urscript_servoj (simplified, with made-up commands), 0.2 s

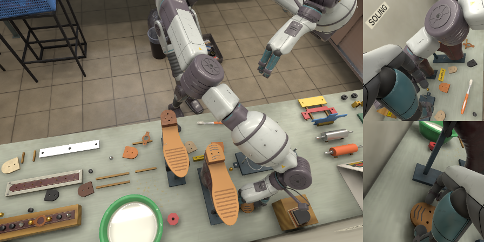R joints 116 20 -113 43 77 -95 149, 936 -359 7, 16 -9 -98, -51 -86 -1, 30, tips 24 23 138, 24 94 139, 9 55 87. L joints 106 17 -49 107 81 -92 9, 621 -128 373, -1 0 -100, -29 96 0, 31, tips 22 -32 153, 29 -83 155, 5 -84 154. Torso joints 405. Base. Camera 909 -685 909, -41 30 -86, 54 84 3
right: servoj([2.0169, 0.3514, -1.9767, 0.7481, 1.3384, -1.6627, 2.6017])
right: rq_move(190)
right: set_thumb([0.024, 0.023, 0.138])
right: set_index([0.024, 0.094, 0.139])
right: set_middle([0.009, 0.055, 0.087])
left: servoj([1.8533, 0.3043, -0.8555, 1.8651, 1.4132, -1.6078, 0.1497])
left: rq_move(190)
left: set_thumb([0.022, -0.032, 0.153])
left: set_index([0.029, -0.083, 0.155])
left: set_middle([0.005, -0.084, 0.154])
set_torso([0.405])
set_base([0.000, 0.000, 0.0000])

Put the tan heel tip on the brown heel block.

right: servoj([2.0214, 0.3556, -1.9744, 0.7567, 1.3371, -1.6669, 2.6041])
right: rq_move(197)
right: set_thumb([0.023, 0.025, 0.138])
right: set_index([0.024, 0.091, 0.139])
left: set_thumb([0.021, -0.032, 0.153])
left: set_middle([0.006, -0.084, 0.155])
set_base([0.000, 0.000, 0.0001])
